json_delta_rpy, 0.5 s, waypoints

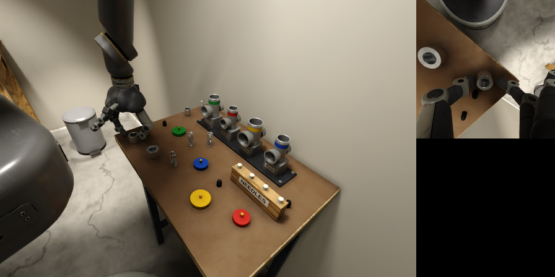R 435 249 36, -2 5 -100, -34 94 5, 45, tips 0 -35 176, 30 122 159, 0 33 178, -30 125 157. Camera 118 -279 458, 65 45 -61, 58 -81 3

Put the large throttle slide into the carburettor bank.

{"arm": {"position": {"x": 0.6, "y": -0.4, "z": 0.2}, "rotation": {"roll": -0.8, "pitch": -0.4, "yaw": -0.1}, "grip": 0.21, "thumb": {"thumb_x": 0.0, "thumb_y": 5.5, "thumb_z": 0.0}, "index": {"index_x": 0.0, "index_y": 1.5, "index_z": -1.5}, "middle": {"middle_x": 0.0, "middle_y": -5.5, "middle_z": 0.0}, "ring": {"ring_x": 0.0, "ring_y": -0.7, "ring_z": 1.4}}}
